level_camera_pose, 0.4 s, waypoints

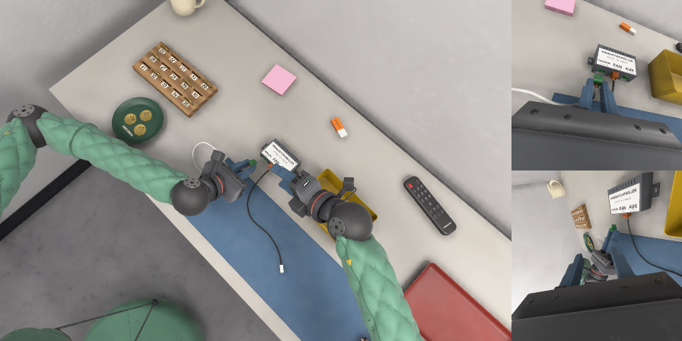R 53 854 264, -61 50 62, 35 87 -36, 50. L -26 973 330, 62 57 54, 70 -9 -71, 14. Camera 1012, -1 95 31, 100 1 0
R513713316439550562535587464050 L493743332562557554570491429014

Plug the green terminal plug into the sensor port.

R513713316439551561536586464050 L499748334558557558570500429000
